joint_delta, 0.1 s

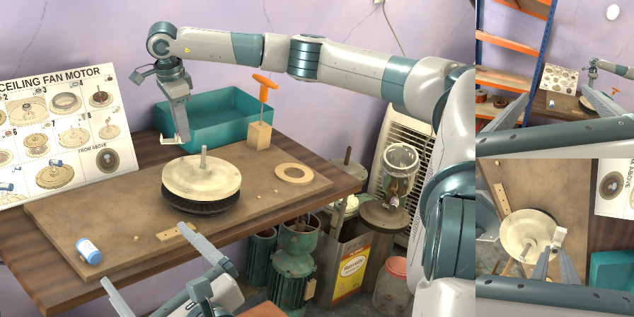R joints 77 38 -75 59 -108 105 -23, 703 -442 174, -19 -17 -97, 67 -75 1, 23. L joints -6 20 16 144 -114 58 4, 502 202 307, 77 -63 -8, -55 -72 43, 128. Torso joints 759. Base. Camera 190 914 920, 23 -85 -48, -95 -31 10

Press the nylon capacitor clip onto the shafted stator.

R527536474557603525772489 L499500500500500500499500 B500500500
